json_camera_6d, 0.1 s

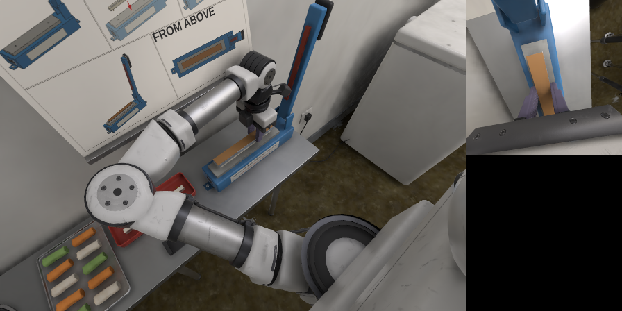R 65 -64 685, 6 54 84, 63 63 -45, 25. Base. Camera 646, -6 -54 -84
{"arm": {"position": [0.065, -0.064, 0.685], "rotation": [0.778, -0.551, 0.302, 0.625, 0.635, -0.453], "gripper": 0.025}, "base": [0.000, 0.000, 0.000]}

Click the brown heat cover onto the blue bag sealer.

{"arm": {"position": [0.066, -0.063, 0.687], "rotation": [0.778, -0.551, 0.302, 0.626, 0.635, -0.453], "gripper": 0.000}, "base": [0.000, 0.000, 0.000]}
